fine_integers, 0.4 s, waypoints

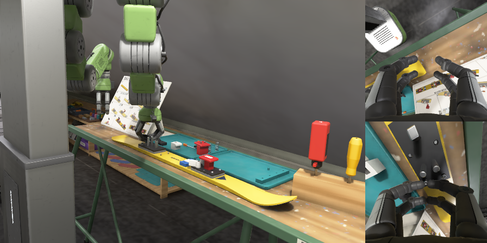R 402 211 893, 6 13 -99, -92 38 0, 3, tips 18 -10 130, 18 10 131, -18 7 130, -18 -7 130. L 327 465 988, 0 0 -100, 49 87 0, 35, tips 18 26 146, 18 -25 146, -18 -26 146, -18 25 146. Base. Camera -359 -856 1249, 65 73 -20, 75 -66 4
40191,21130,89302,-16775,25135,1120,322,1811,-955,13046,1842,967,13116,-1842,743,13042,-1842,-743,13044,32673,46491,98768,-8004,-30369,-63,3484,1811,2566,14644,1842,-2518,14649,-1842,-2553,14608,-1842,2537,14630,0,0,0

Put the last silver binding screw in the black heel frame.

40159,21117,89648,-16775,25138,1120,1239,1812,-1543,13052,1842,1512,13096,-1842,1511,13044,-1842,-1512,13047,32677,46489,98768,-8004,-30368,-73,3522,1812,2585,14613,1842,-2541,14677,-1842,-2564,14603,-1842,2489,14637,-16,-1,1
